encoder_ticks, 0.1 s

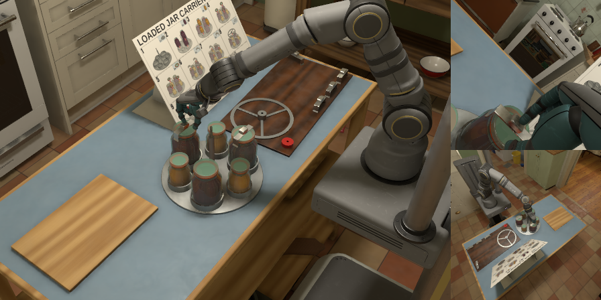R joints -22 23 10 102 -49 31 70, 518 214 947, 1 0 -100, 100 -4 1, 14, tips 13 21 104, 12 58 105, 5 36 60. Torso joints 537. Base. Camera -148 986 1816, 42 -59 -69, -81 -59 0
1800,2311,2161,3214,1487,2395,2850,14,13,21,104,12,58,105,5,36,60,537,0,0,2048

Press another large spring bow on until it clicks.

1790,2328,2150,3219,1469,2382,2873,14,13,21,105,13,58,105,5,36,61,536,0,0,2048
